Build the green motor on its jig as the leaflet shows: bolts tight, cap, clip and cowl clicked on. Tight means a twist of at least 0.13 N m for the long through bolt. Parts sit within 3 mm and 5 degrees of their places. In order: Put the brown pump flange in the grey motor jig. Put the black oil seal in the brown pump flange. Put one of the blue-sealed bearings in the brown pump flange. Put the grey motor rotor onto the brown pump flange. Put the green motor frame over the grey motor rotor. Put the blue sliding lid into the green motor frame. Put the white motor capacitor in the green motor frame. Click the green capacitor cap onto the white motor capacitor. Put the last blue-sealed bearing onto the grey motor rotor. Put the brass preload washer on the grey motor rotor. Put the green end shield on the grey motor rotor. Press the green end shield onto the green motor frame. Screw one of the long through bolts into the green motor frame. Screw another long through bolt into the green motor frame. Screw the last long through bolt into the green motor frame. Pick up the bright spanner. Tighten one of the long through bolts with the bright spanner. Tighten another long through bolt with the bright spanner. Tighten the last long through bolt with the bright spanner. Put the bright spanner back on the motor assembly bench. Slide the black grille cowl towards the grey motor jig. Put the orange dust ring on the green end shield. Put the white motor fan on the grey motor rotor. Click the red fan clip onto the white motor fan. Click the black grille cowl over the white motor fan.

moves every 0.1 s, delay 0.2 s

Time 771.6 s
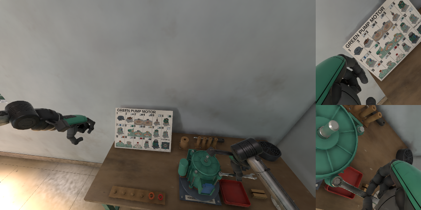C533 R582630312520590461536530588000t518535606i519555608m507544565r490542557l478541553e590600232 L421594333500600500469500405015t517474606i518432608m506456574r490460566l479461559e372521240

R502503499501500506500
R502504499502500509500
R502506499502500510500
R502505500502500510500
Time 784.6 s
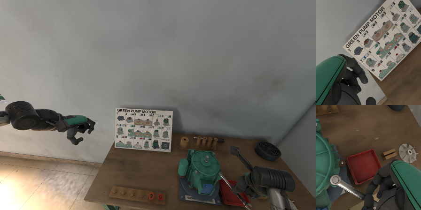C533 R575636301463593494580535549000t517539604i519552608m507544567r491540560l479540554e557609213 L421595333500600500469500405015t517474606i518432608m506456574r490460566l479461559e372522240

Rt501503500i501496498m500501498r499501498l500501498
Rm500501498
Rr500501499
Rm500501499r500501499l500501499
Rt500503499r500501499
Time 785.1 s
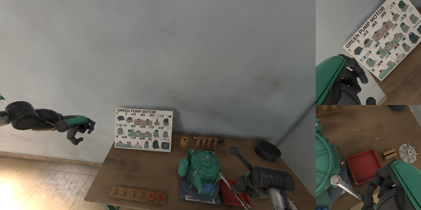C533 R575636301463593494580535549000t518539605i520550607m507545564r490541557l479541552e557609213 L421595333500600500469500405015t517474606i518432608m506456574r490460566l479461559e372522240

Rr500501499
Rr500501499
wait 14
R500497500t500502499i500498498m500499501r499500501l500500501e505500500
R500495500t500495501i499506500m500499505r500500503l501499503e509499499
R500494500t500490502i498515500m499500506r500498508l501498507e511499499
R500496500t500487502i498517500m499499508r500499505l500498504e511499498
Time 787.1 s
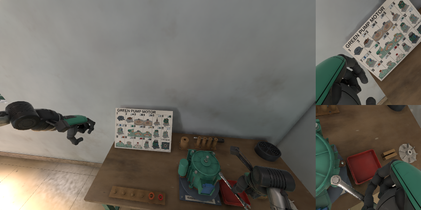C533 R575635301463593494580535549000t517539605i519552607m507544565r490542557l478541552e559609213 L421595333500600500469500405015t517474606i518432608m506456574r490460566l479461559e372522240

R500497499502502497500t500490502m500499507e514498492
R499498499504503493500t500495500r500500502l500500502e516496486
R498498499505504491500m500500502e518494484
R498499498505505492500r500500502e517493485
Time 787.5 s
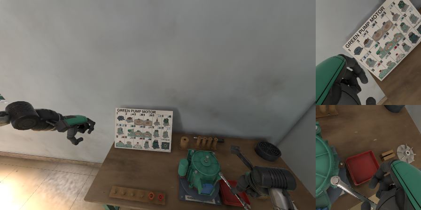C533 R575634301467594497583530548015t517526607i517568607m506543574r490541563l478539557e564608210 L421595333500600500469500405015t517474606i518432608m506456574r490460566l479461559e372522240

R498500498506505492500r500500502l500500501
R498501499506505492500
R497501499505505491500r500499501
R497501499505504492500l501500501
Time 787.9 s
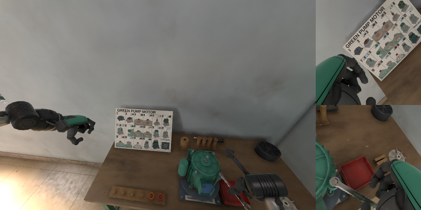C533 R575634301478597507588517544016t517526606i517569607m506543574r490541565l478539559e568606205 L421595333500600500469500405015t517474606i518432608m506456574r490460566l479461559e372522240

R498503499503503495500
R500506499501501498500
R501507500
R501506500
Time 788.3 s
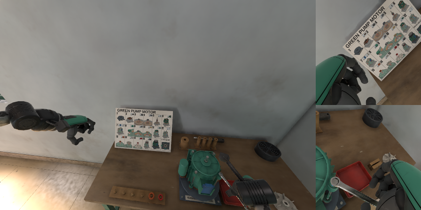C533 R575635301486598512591508541016t517526606i517569607m506543574r490540566l479539560e567605202 L421595333500600500469500405015t517474606i518432608m506456574r490460566l479461559e372522240

R500504500
hold
R500501500
hold
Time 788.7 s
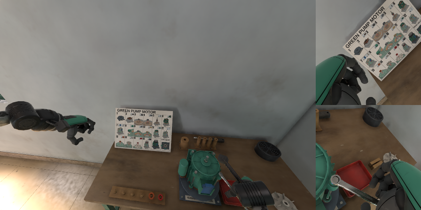C533 R575637301486598511591508541016t517526606i517569607m506543574r490540566l479539560e567605201 L421595333500600500469500405015t517474606i518432608m506456574r490460566l479461559e372522240

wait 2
Rt500505500i500496501
hold
Ri500495500
Rt500502500i501494500
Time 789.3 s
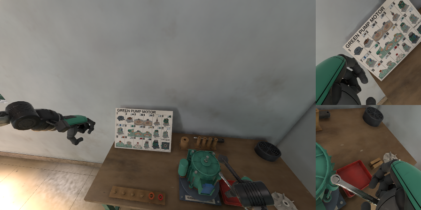C533 R575637301486598511591508541012t517528607i517567608m506543574r490540566l479539560e567605201 L421595333500600500469500405015t517474606i518432608m506456574r490460566l479461559e372522240

hold
Rt500502500i501495500
Rt500502500i500494500
Rt500503500i500495500
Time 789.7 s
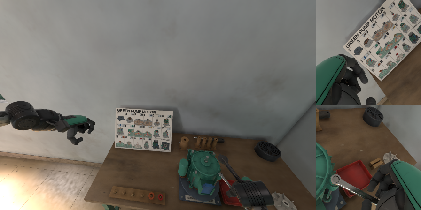C533 R575637301486598511591508541005t517531607i518560608m506543574r490540566l479539560e567605201 L421595333500600500469500405015t517474606i518432608m506456574r490460566l479461559e372522240

Rt500503500i500494500
Rt500499499i500499499
Rt501501498i501497497m500500499r500500499l500500499
Rt501504497i501495496m500500497r500500497l500500497
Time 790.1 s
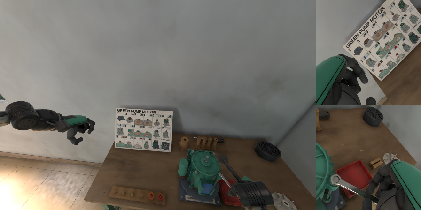C533 R575637301486598511591508541002t517533607i518556609m506543574r490540566l479539560e567605202 L421595333500600500469500405015t517474606i518432608m506456574r490460566l479461559e372522240

Ri501496498
Rt500504499m500500497r500500497l501500497
Rt500502500m500500497r500500497
Rt500502499m500500497r500500497l500500498
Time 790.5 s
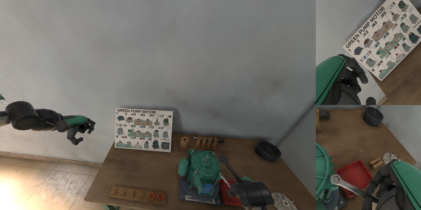C533 R575637301486598511591508541000t518535606i519555608m506543571r490540563l479540557e567605202 L421595333500600500469500405015t517474606i518432608m506456574r490460566l479461559e372522240

Rm500500497l500500498
hold
Rm500501498r500501499l500501499
hold
hold
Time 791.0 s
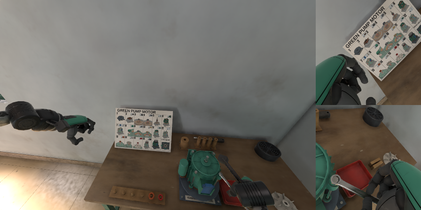C533 R575637301486598511591508541000t518535606i519555608m506544566r490541559l479541554e567605202 L421595333500600500469500405015t517474606i518432608m506456574r490460566l479461559e372522240

Rr499501499
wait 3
R500498500498500499500
R500496500495500497500
R500494500491500496500
R500492501489500495500
R499491501489500495500t500503499i501495499
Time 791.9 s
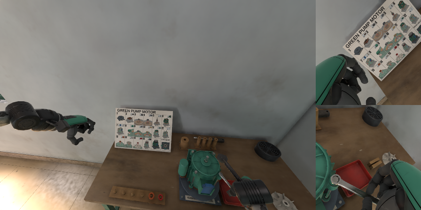C533 R575636301489599507591507541000t518535606i519555608m506544566r490541559l478541553e567606205 L421595333500600500469500405015t517474606i518432608m506456574r490460566l479461559e372522240

R499492501489500494500
R499493501490500495500
R499493502491500495500
R499494502492500496500
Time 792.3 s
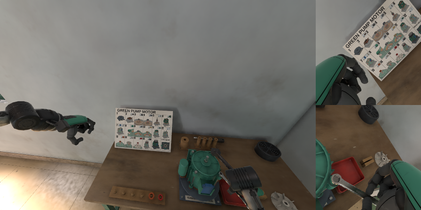C533 R575633300497600492592506540000t518534607i520554608m506544566r490541559l478541553e568608215 L421595333500600500469500405015t517474606i518432608m506456574r490460566l479461559e372522240

R499495502493500497500
R500497501495500498500
hold
hold
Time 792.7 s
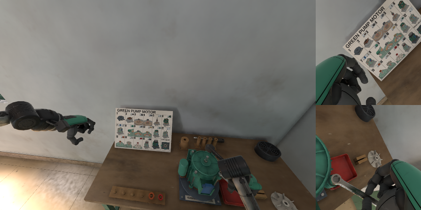C533 R575631301502598482592505539000t518534607i520554608m506544566r490541559l478541553e568608220 L421595333500600500469500405015t517474606i518432608m506456574r490460566l479461559e372522240

hold
R499498501498500499500
R499496502495500498500e490502510
R499495503494500497500e477504512
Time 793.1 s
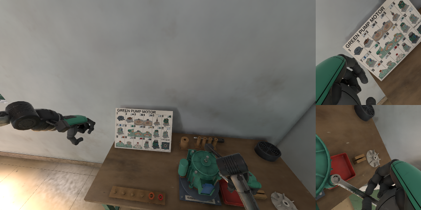C533 R575631301503598480592505539000t518534607i520554608m506544566r490541559l478541553e568608222 L421595333500600500469500405015t517474606i518432608m506456574r490460566l479461559e372522240

R498495503494500497500e470504511
R498497502495500497500e477503509
R498497502496500498500
hold
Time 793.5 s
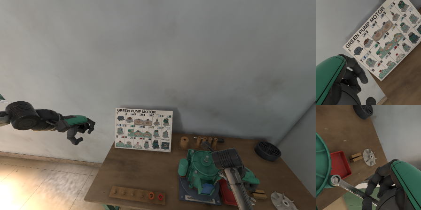C533 R575629301507596472592505538000t517534607i520554608m506544566r490541559l478541553e559610226 L421595333500600500469500405015t517474606i518432608m506456574r490460566l479461559e372522240

Rt502505497i500497498r500501499
Ri500496497m500500499l500501499
hold
Rm500500498r500501498l500501498
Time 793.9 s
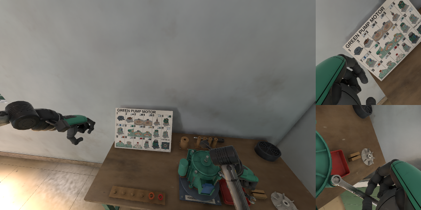C533 R574628301508595470592505538000t518534607i519554609m506544566r490542558l478541553e558610227 L421594333500600500469500405015t517474606i518432608m506456574r490460566l479461559e372522240

R500500501501500500500
R500500501502500501500
R500500500504500502500
R500501499507500504500
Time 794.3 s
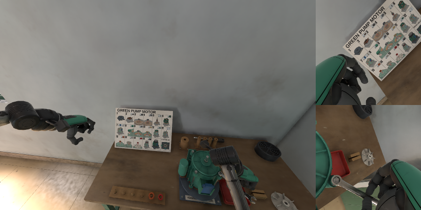C533 R574629301507595471592505538000t518534607i519554608m506544564r490543556l478542551e558610227 L421594333500600500469500405015t517474606i518432608m506456574r490460566l479461559e372522240

R501502498510500505500m500501499
R502503497512500506500
R501502498511500505500
hold
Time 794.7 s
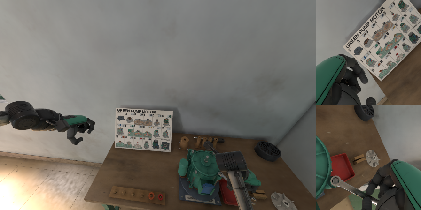C533 R574629301501599483592506539000t518534607i519554608m506545563r490543556l478542551e556610220 L421594333500600500469500405015t517474606i518432608m506456574r490460566l479461559e372522240

hold
R501500500
hold
Rt500506496i500497499
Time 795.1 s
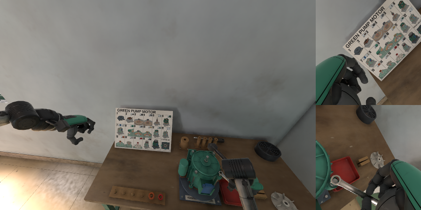C533 R574630301498599489592506539000t519534607i519553607m506545563r490543556l478542551e556609217 L421594333500600500469500405015t517474606i518432608m506456574r490460566l479461559e372522240

hold
R500500500500499501500
R502500501499496502500
R504500502498493504500
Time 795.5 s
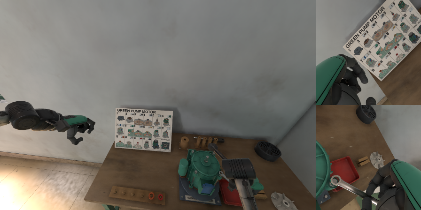C533 R575630301498599488591507540000t518534607i519554608m506545563r490543556l478542551e556609217 L421594333500600500469500405015t517474606i518432608m506456574r490460566l479461559e372522240

R506499504498489507500e517499503
R507499505497486509500e527498504
R509499506496484510500e532496505
R509499506496484510500e529495506
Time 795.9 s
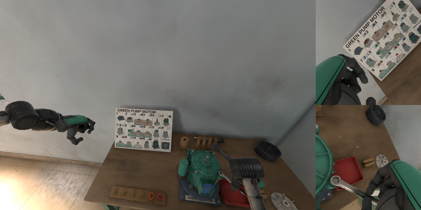C533 R576630302491598484584516552000t518534607i519554608m506545563r490543556l478542551e562609218 L421595333500600500469500405015t517474606i518432608m506456574r490460566l479461559e373522240

R508498506497483510500e523496506
R507499507497483509500
R506499508498482505500
R505499510499481502500
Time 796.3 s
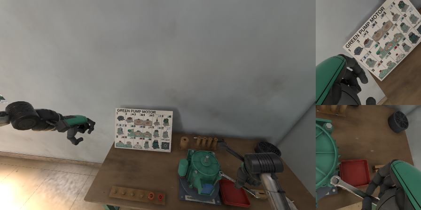C533 R579630304483596476567529568000t518534607i519554608m506545563r490543556l478542551e571608221 L421595333500600500469500405015t517474606i518432608m506456574r490460566l479461559e372522240

R504499510500480500500
R504499510500481500500
R504499510500481500500
R504499509500480499500
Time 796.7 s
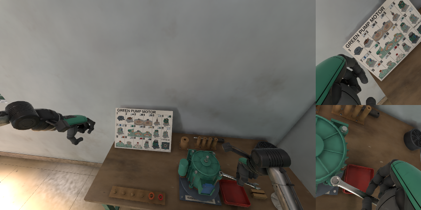C533 R581630308489595470546531583000t518534607i519554608m506545563r490543556l478542551e577606224 L421595333500600500469500405015t517474606i518432608m506456574r490460566l479461559e372522240

R503499510501480499500
R502499510501481499500
R500499510500481499500
R499499510500480499500
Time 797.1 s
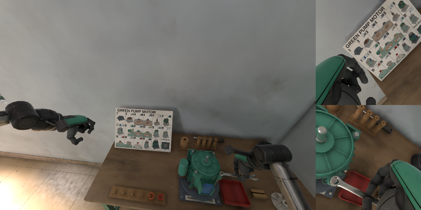C533 R583629312499595469522531593000t518534607i519554608m506545563r490543556l478542551e583604226 L421595333500600500469500405015t517474606i518432608m506456574r490460566l479461559e372522240

R498499511500480499500
R499499511501481499500
R499498510501481499500
R498498510501481499500
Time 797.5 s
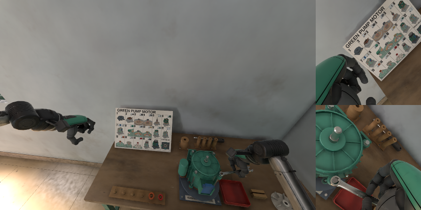C533 R582629317509595470496531595000t518534607i519554608m506545563r490543556l478542551e587602230 L421595333500600500469500405015t517474606i518432608m506456574r490460566l479461559e372522240

R497498510500481499500
R496499509500481499500
R495499509501480499500
R494500509501480499500
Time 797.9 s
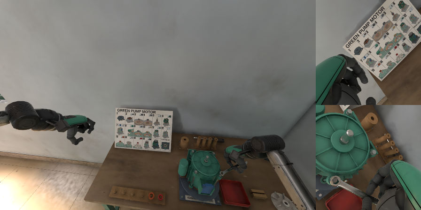C533 R582629320517595473475531592000t518534607i519554608m506545563r490543556l478542551e590600233 L421595333500600500469500405015t517474606i518432608m506456574r490460566l479461559e372522240

R494499508501481499500
R493499508501481499500
R493499507501480499500
R493500507501481500500
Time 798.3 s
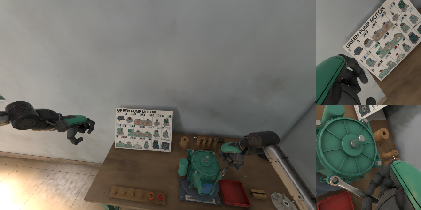C533 R580629324526594480451531582000t518534607i519554608m506545563r490543556l478542551e592598236 L421595333500600500469500405015t517474606i518432608m506456574r490460566l479461559e372522240

R493500506501482500500
R492501505500483500500
R493501503500485500500
R494501502500488501500
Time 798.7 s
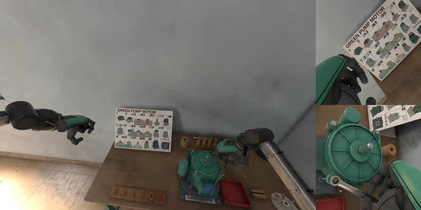C533 R577629327531594488432531566000t518534607i519554608m506545563r490543556l478542551e594596240 L421595333500600500469500405015t517474606i518432608m506456574r490460566l479461559e372522240

R496500502500491501500
R497500502500494500500
hold
hold
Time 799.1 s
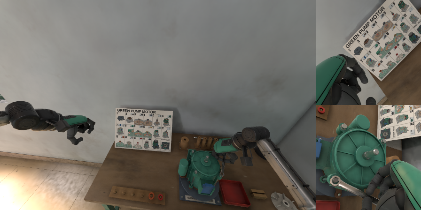C533 R575629328532594493421531554000t518534607i519554608m506545563r490543556l478542551e595595242 L421595333500600500469500405015t517474606i518432608m506456574r490460566l479461559e372522240

R501501498502503505500
R501503497504505510500
R500504498504504508500
R500503499
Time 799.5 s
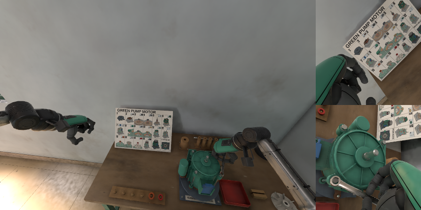C533 R575630328526596495421524557000t518534607i519554608m506545563r490543556l478542551e595596240 L421595333500600500469500405015t517474606i518432608m506456574r490460566l479461559e372522240

R499502500
R500502501
hold
R501500501
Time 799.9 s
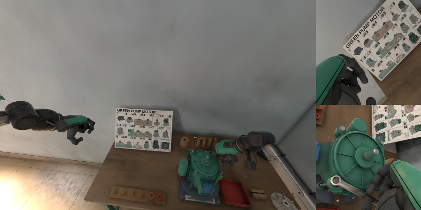C533 R574631328523597496421521558000t518534606i519554608m506545563r490543556l478542551e594596238 L421595333500600500469500405015t517474606i518432608m506456574r490460566l479461559e372522240

R501499501
R501499501
R501500501498500501500
R500502502496500502500
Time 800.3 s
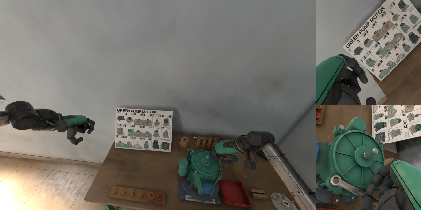C533 R575631328523597496421521558000t518534606i519554608m506545563r490543556l478542551e594596239 L421595333500600500469500405015t517474606i518432608m506456574r490460566l479461559e372522240

R501503502495500504500
R501504502494500504500
R501504502493500505500
R501505502492500504500
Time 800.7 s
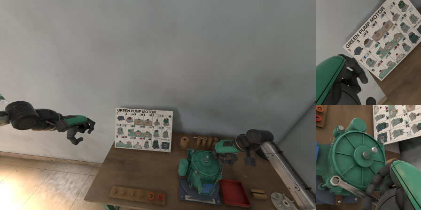C533 R575632329520598491421522557000t518534606i519554608m506545563r490543556l478542551e594596241 L421595333500600500469500405015t517474606i518432608m506456574r490460566l479461559e372522240

R501504501493500504500
R501504501494500503500
R501504500496500502500
R501504500
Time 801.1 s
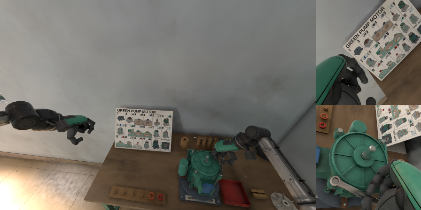C533 R575634329514597481419522555000t518534607i519554608m506545563r490543556l478542551e593595247 L421595333500600500469500405015t517474606i518432608m506456574r490460566l479461559e373522241

hold
R501504500499500500500
hold
hold
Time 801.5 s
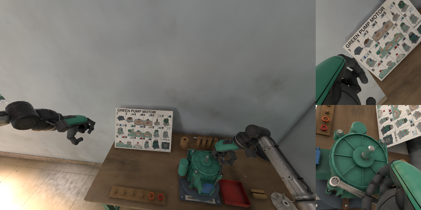C533 R575634329513597479419522554000t518534607i519554608m506545563r490543556l478542551e593595247 L421595333500600500469500405015t517474606i518432608m506456574r490460566l479461559e373522241

R500501499503500497500
R500499498507501494500
R501498498506503495500
R504499498503506497500
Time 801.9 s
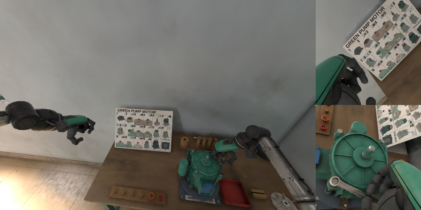C533 R575634329514597482419522555000t518534607i519554608m506545563r490543556l478542551e593595247 L421595333500600500469500405015t517474606i518432608m506456574r490460566l479461559e372522240

R505500497500510499500
R506500496499514500500
R507501495499515501500
R507501495499515502500
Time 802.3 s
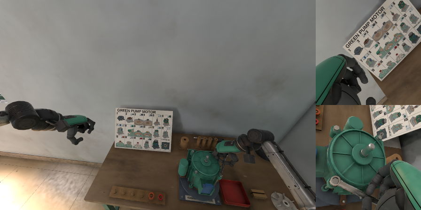C533 R577633328516597483428523566000t518534606i519554608m506545563r490543556l478542551e594596241 L421595333500600500469500405015t517474606i518432608m506456574r490460566l479461559e372522240

R507501495498515502500e495505492
R506501495497515502500
R506502494497515503500
R506503494498515503500
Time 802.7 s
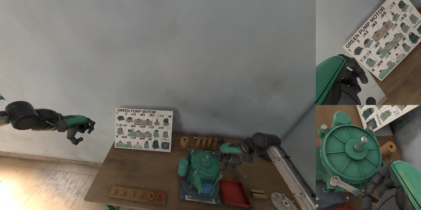C533 R579634325509597478443523579000t518534606i519554608m506545563r490543556l478542551e592598237 L421594333500600500469500405015t517474606i518432608m506456574r490460566l479461559e372522240

R505502494498514503500
R505501493499514502500
R505501493499515501500
R504501492499515500500
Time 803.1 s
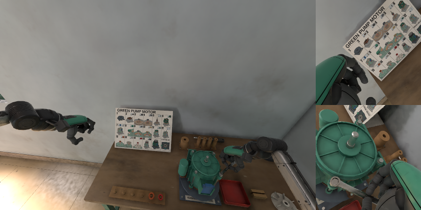C533 R580635323501597475457523587000t518534606i519554608m506545563r490543556l478542551e591599234 L421595333500600500469500405015t517474606i518432608m506456574r490460566l479461559e372522240

R503500493500515500500
R503500493500514500500
R502500495500509500500
hold
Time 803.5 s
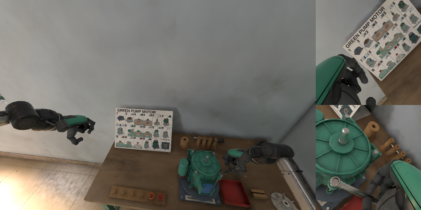C533 R582635320494597476478523595000t518534606i519554608m506545563r490543556l478542551e589601228 L421595333500600500469500405015t517474606i518432608m506456574r490460566l479461559e372522240

hold
hold
hold
R501500497500505500500
R502500494500511500500
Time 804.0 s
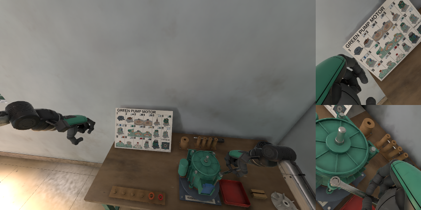C533 R582635319494597476481523596000t518534606i519554608m506545563r490543556l478542551e588601227 L421595333500600500469500405015t517474606i518432608m506456574r490460566l479461559e372522240

R502500492500514500500
R501500492500514500500
R501500492500513500500
R500500493499513500500
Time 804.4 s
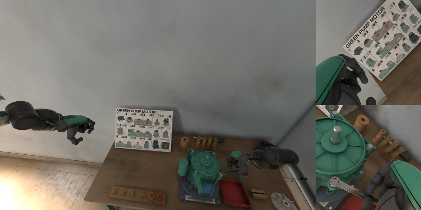C533 R583635317490597477495522597000t518534606i519554608m506545563r490543556l478542551e586603223 L421595333500600500469500405015t517474606i518432608m506456574r490460566l479461559e372522240

R500500492499513500500
R500500492500514500500
R499501492500514500500
R499500493500513500500e487504493
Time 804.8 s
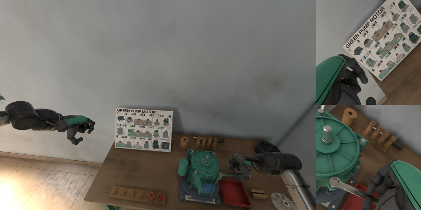C533 R583635314486597479513523597000t518535606i519554608m506545563r490543556l478542551e582604219 L421595333500600500469500405015t517474606i518432608m506456574r490460566l479461559e372522240

R499500495e490503496
R499500498500503500500
hold
hold
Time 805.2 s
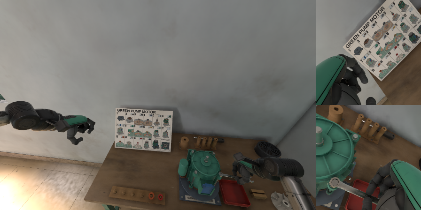C533 R582635312483597481526523594000t518535606i519555608m506545563r490543556l478542551e579605217 L421595333500600500469500405015t517474606i518432608m506456574r490460566l479461559e372522240

hold
R499500496500506499500
R498500493499512499500
R497500491499515500500
